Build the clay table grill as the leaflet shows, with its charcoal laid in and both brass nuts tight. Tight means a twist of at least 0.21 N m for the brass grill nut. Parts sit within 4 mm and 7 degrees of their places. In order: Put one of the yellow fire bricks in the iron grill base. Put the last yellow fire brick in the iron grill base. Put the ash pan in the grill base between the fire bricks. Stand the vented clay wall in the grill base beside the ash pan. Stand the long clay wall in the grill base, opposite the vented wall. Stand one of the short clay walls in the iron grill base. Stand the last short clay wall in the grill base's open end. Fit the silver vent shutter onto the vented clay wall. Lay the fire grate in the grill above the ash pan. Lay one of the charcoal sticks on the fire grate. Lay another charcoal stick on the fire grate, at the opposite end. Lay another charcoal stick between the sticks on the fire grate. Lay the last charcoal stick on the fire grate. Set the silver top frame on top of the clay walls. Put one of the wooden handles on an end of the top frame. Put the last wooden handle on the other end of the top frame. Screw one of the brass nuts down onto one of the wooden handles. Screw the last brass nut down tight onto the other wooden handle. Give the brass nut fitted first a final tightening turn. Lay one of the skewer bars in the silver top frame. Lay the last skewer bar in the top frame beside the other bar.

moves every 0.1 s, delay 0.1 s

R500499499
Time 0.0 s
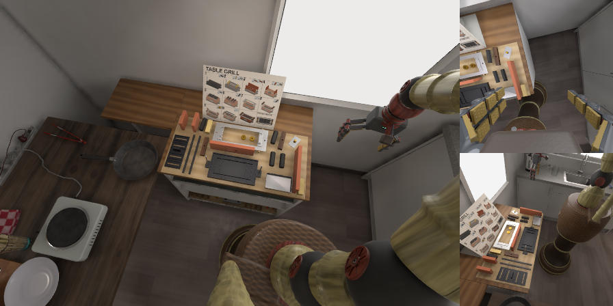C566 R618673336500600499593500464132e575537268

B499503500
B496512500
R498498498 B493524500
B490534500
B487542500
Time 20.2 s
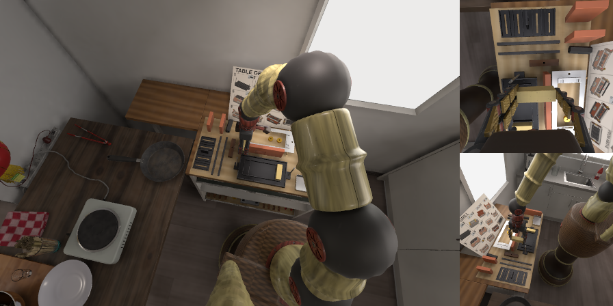C566 R519723354500600500519500598080e533563302

R509531464
R506539475
R504539485
R502533492
R501523496
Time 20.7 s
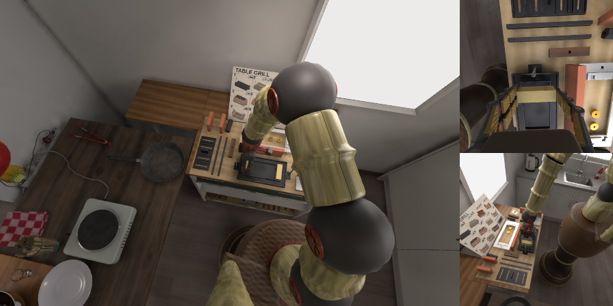C566 R521742342500600499519501598080e531574307

R501514497
R501506498
R501501499
R501500499
hold
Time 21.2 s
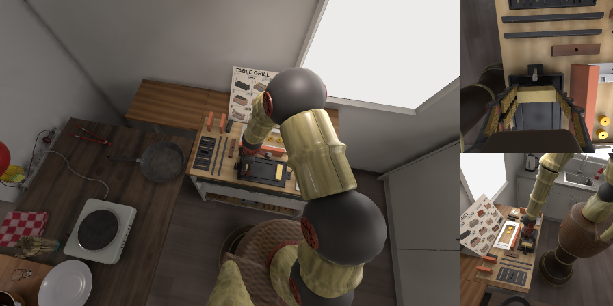C566 R522747342500600499519501598080e531578310

hold
hold
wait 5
R501499498
R501501498
R501502499
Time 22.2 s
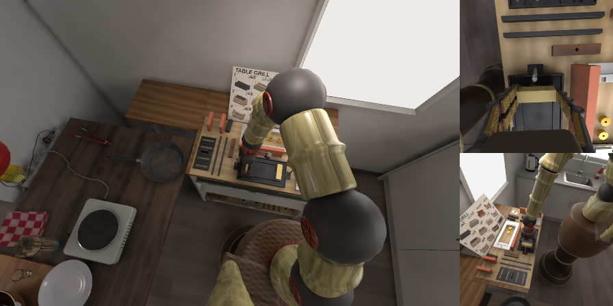C566 R522747342500600499519501598080e531579310

R500502499
R500503499
R500505498
R501505499
R501503499
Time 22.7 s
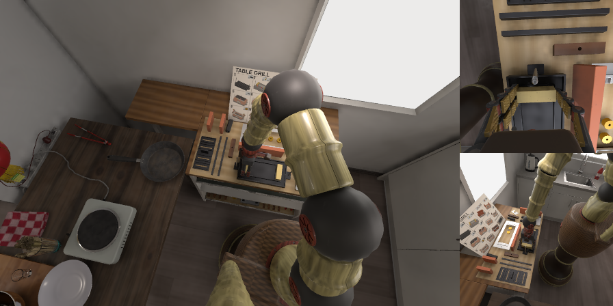C566 R522750342500600499519501598080e530581312

R501503499
hold
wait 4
R501501499
R501500499500500500510
R501499499500500500508
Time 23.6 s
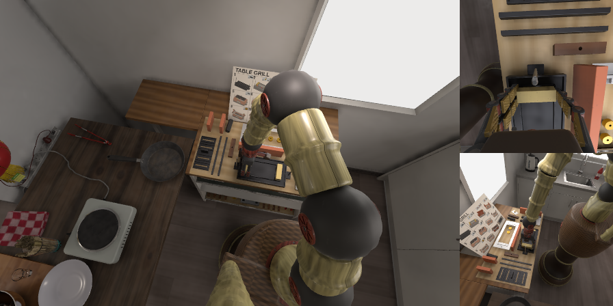C566 R522750343500600499519501598080e530581312

hold
hold
hold
hold
R500497498
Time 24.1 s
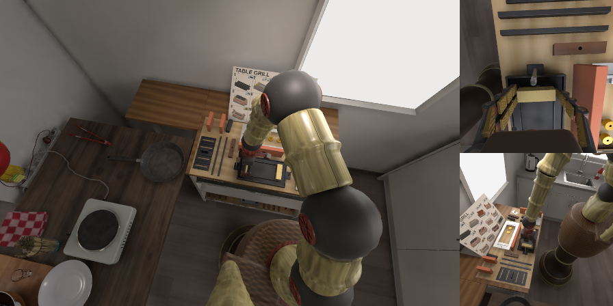C566 R522750342500600499519501598088e530581311

R500492499
R501486499
R502482499
R504482497500500500507
R514483495
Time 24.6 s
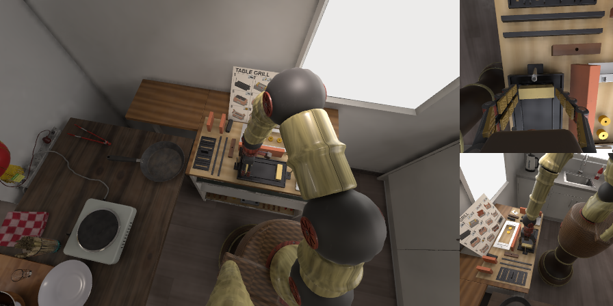C566 R522745342500600499519501598088e532576308

R526486492
R541490487
R552493483
R558495481
R560496481
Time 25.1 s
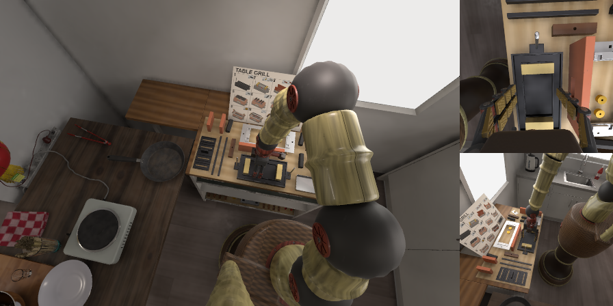C566 R540740337499600499519501598095e547570306

R560498481
R559499481
R559500480500501499500
R560501480e544502495
R559502481e543503494
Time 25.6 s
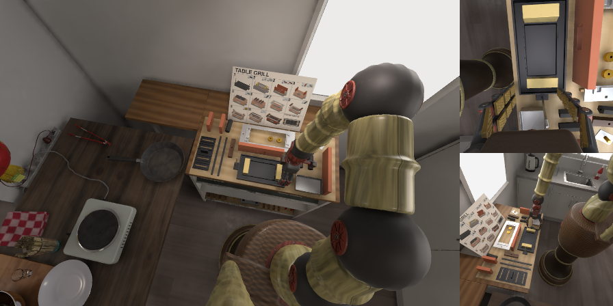C566 R573740327498600499519501598095e569570302

R555503483e540505493
R547504484500500499500e534507493
R538503487e528506494
R527504491e521507498
R518505494
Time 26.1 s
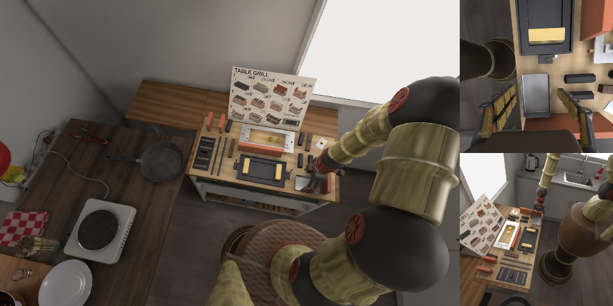C566 R594742321498600500519501598095e585572298

R509505497
R503504498
hold
R499500499
hold
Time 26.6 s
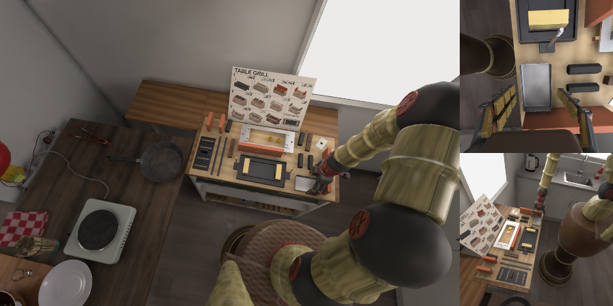C566 R598745320499600499519501598095e587574298

hold
hold
R500503499
R499508499
R499514499500499500500
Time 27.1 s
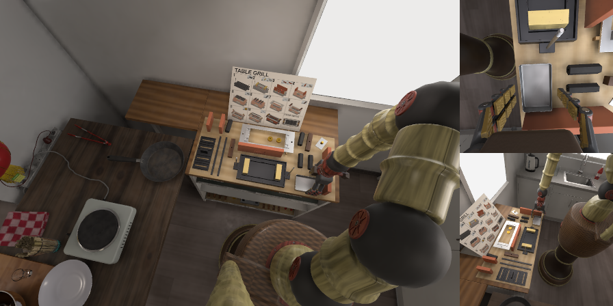C566 R597747320499600499519501598095e588576299

R499515500
R500512500
R500507498500500500460
R500502498500500500460
R500499499500500500460
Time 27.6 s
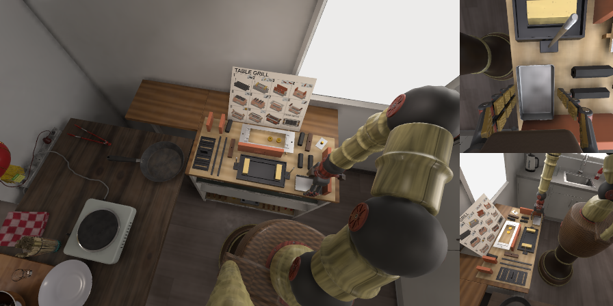C566 R597752320499600499518501598095e589581302

hold
R500499499
R500499499501500500460
R500499499501500500460
R500498499500500500460
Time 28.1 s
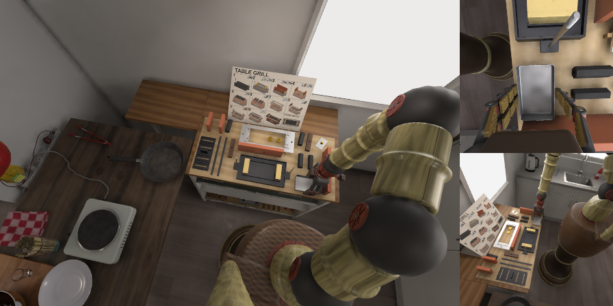C566 R597752320499600499518501598081e589581302

R500499499500500500490
R500499499500500500490
R500497499500500500490
R500492499
R500484499
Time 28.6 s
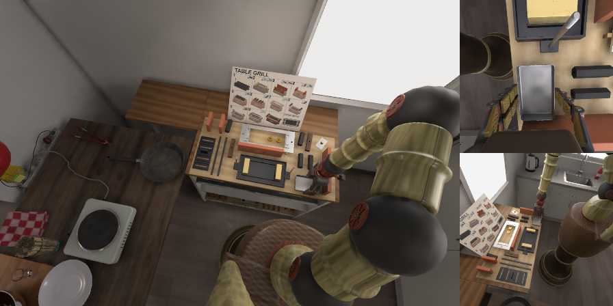C566 R597752320499600499518501598080e589580302

R500469499
R500455499
R498444500
R495440501
R487442504
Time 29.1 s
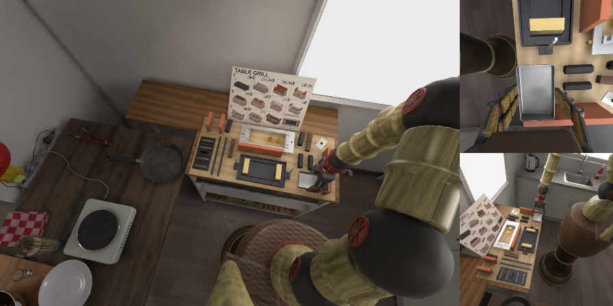C566 R596732320500600500518500598080e581561290

R479449507
R468459511
R459467515
R450479516500500501500
R445490518
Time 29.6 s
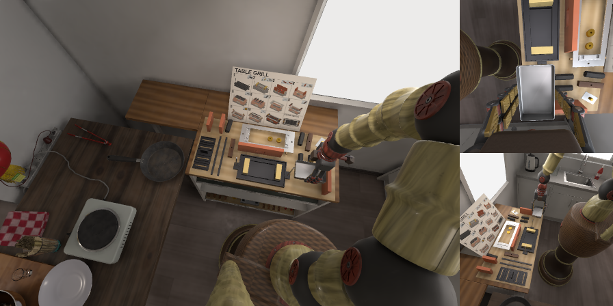C566 R582710325501600499519501598080e566547281

R442504518
R443514518
R447526517
R452534515
R460542512
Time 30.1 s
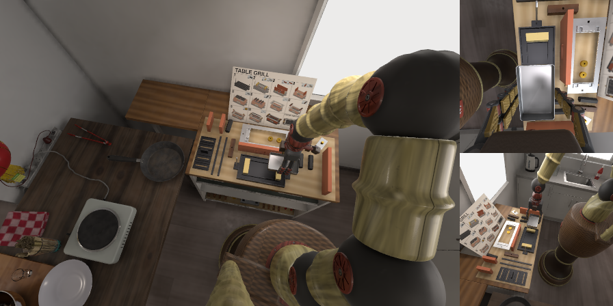C566 R554717335501600499519501598080e552555293

R469546509
R479546504
R488540502
R495531500
R498521499
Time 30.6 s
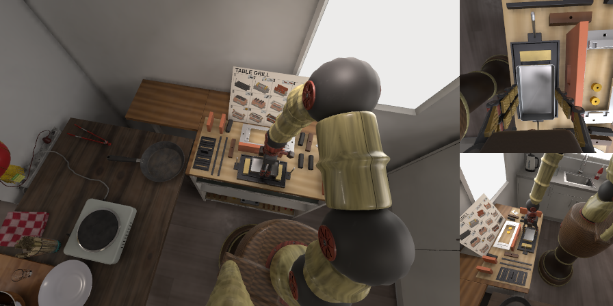C566 R542739338500600499519501598080e545572307

R500512498
R500506499
R500502500
hold
hold
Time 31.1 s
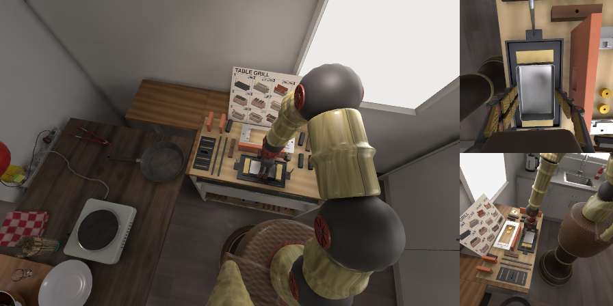C566 R541745338500600499519501598080e545576309

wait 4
R500499499
hold
R500501498
R501502498
R501503498
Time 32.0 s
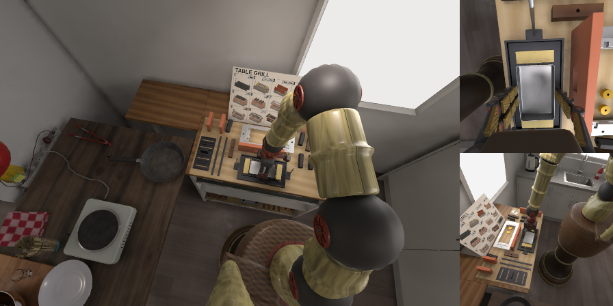C566 R541747338500600499519501598080e545577310

R501503499
R500504499
R500505499
R500503499
R501502499
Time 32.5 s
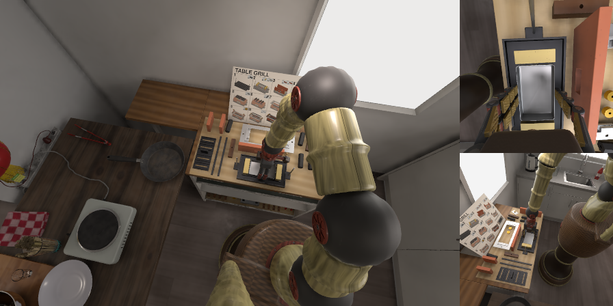C566 R541749338500600499519501598080e544579311

hold
hold
R500499498500500500510
R500499498500500500508
hold
hold
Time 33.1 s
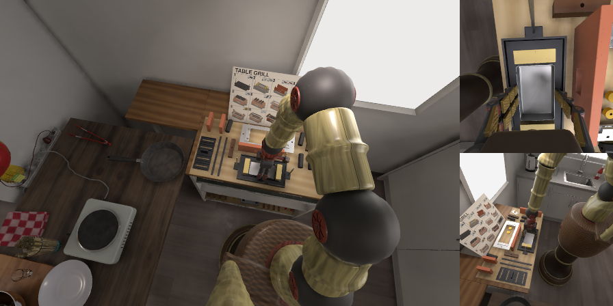C566 R541750338500600499519501598083e544580312

hold
hold
R501497499
R501491499
R501483501500500500460
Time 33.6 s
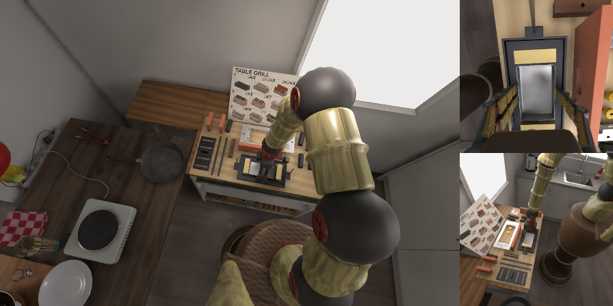C566 R541749338500600499519501598088e544579311

R500470507500500500460
R499460516500500500460
R499458528500500500460
R499464537500500500462
R499475544
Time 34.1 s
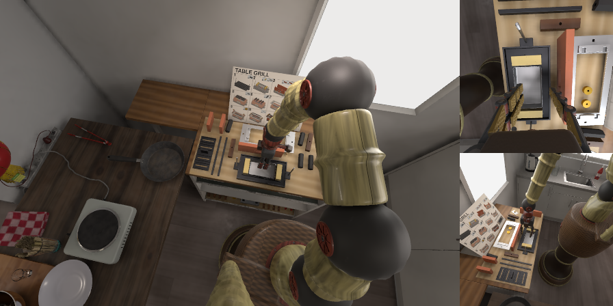C566 R541732350500600500519500598052e545567306

R499486543
R499496534500499500500
R499501522
R500504510
R501503502
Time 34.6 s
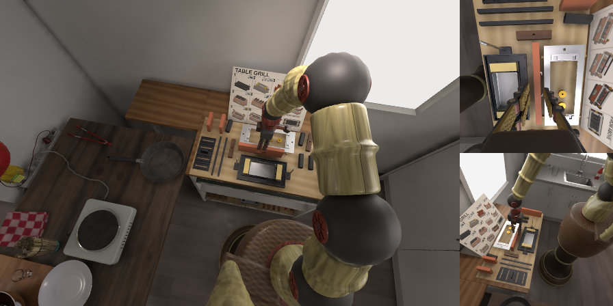C566 R540730364500600499518501598032e545571310

R501502498
hold
hold
hold
R500506498
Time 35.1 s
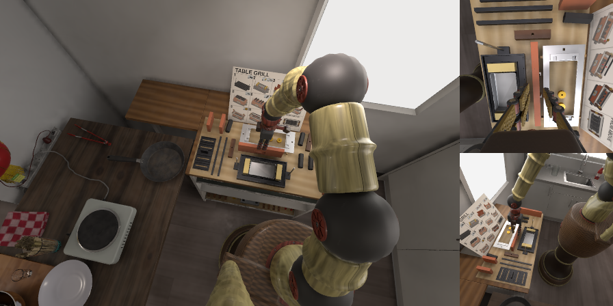C566 R540731365500600499518501598032e545572311

R500514498
R501522498
R501524499
R501519498
R500511499501500500468
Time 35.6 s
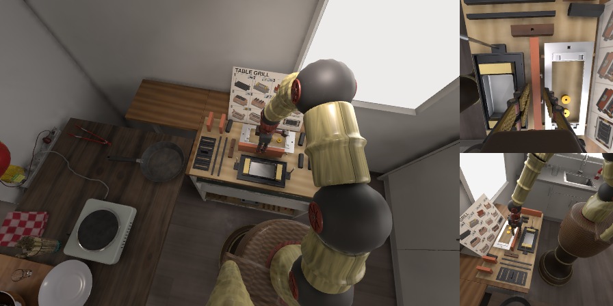C566 R540741364500600499518501598032e545579315

R500503498
R501500497
hold
hold
R500499499
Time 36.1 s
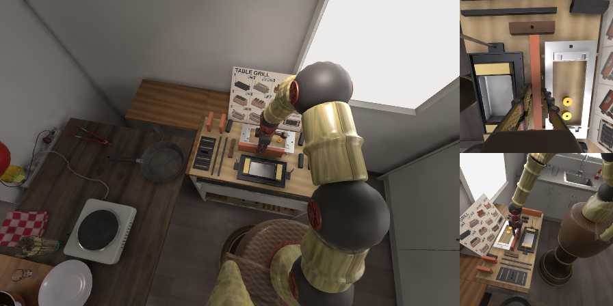C566 R540743364500600500518500598018e545580316

hold
hold
R500498499
R500492499500501500500
R500484498500502500500
R500473496500506500500
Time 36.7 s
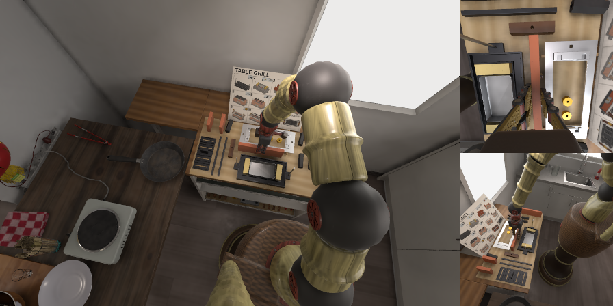C566 R540741364500600499519501598018e544578314

R501465493500512500500
R501463490500520500500
R500467487500527501500
R500474485500531501500
R500480485499533500500
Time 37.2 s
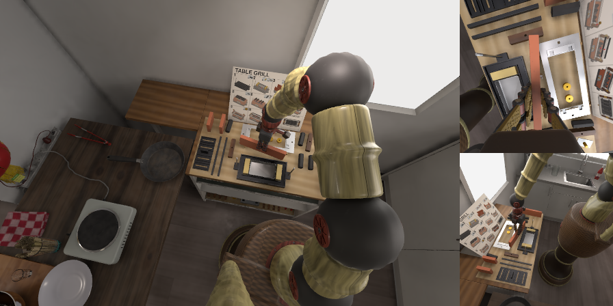C566 R540726360500600500550500587018e545565305

R500486484499535500500
R500489485500535500500
R500492483500535500500
R500493483500535500500
R500495482499536501500
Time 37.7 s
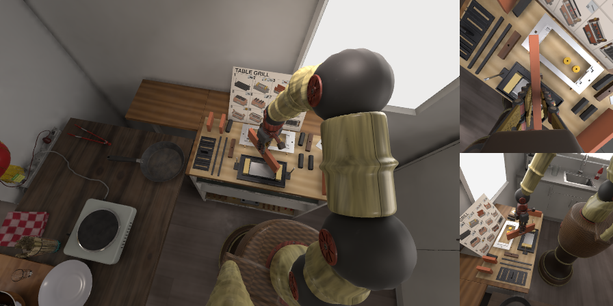C566 R540720351500600500594500535018e545560299

R500496483499536501500
R500498483500535500500
R500499483500535500500
R500500483500535500500
R500501483500536500500
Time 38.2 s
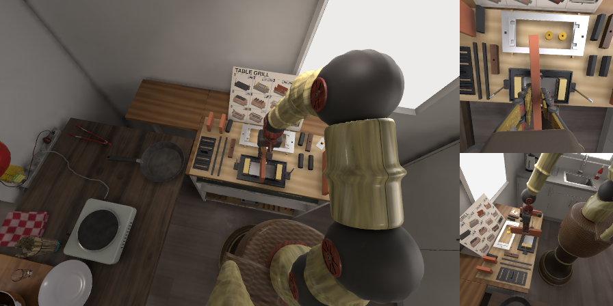C566 R539720344500600500597500477018e545558296

R500502483500536500500
R500503483500535501500
R500503483500535501500
R500504483500535500500
R500505483500535500500
